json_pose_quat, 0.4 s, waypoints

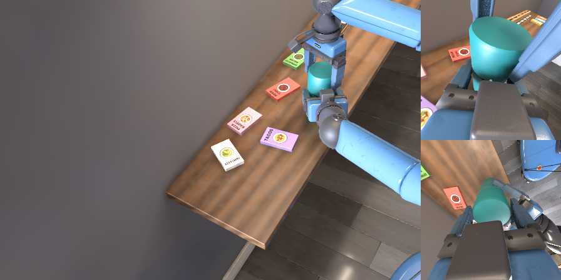R 583 -28 144, 0 0 -100, -98 18 0, 85. L 582 -27 79, 64 -69 -34, -73 -68 0, 76. Base. Camera 107 727 903, 54 -40 -74, -70 -70 -13
{"right": {"position": [0.583, -0.028, 0.144], "rotation": [0.001, 0.638, -0.770, 0.000], "gripper": 0.085}, "left": {"position": [0.582, -0.027, 0.079], "rotation": [0.231, 0.751, -0.326, 0.525], "gripper": 0.076}, "base": [0.000, 0.000, 0.000]}

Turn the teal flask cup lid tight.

{"right": {"position": [0.582, -0.027, 0.145], "rotation": [0.000, 0.922, -0.388, 0.001]}, "left": {"position": [0.582, -0.028, 0.079], "rotation": [0.228, 0.751, -0.329, 0.525], "gripper": 0.061}}
